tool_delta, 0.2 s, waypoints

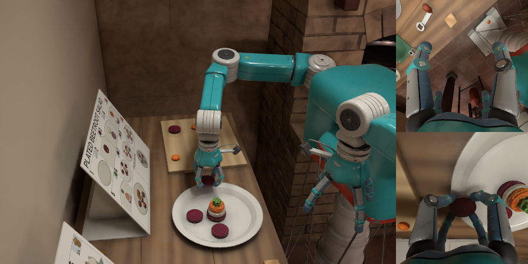R 34 780 935, 1 100 0, -62 1 -79, 42, tips 0 -26 124, 29 0 123, 0 29 123, -28 0 123. L 298 557 595, 0 100 0, -24 0 97, 126, tips 0 73 123, 73 0 123, 0 -73 123, -73 0 123. Base. Camera 835, 0 54 84, 100 0 0

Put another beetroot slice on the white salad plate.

R531518503499501499485t500504499i494500499m500495499r505500499 L500500500 B500500500
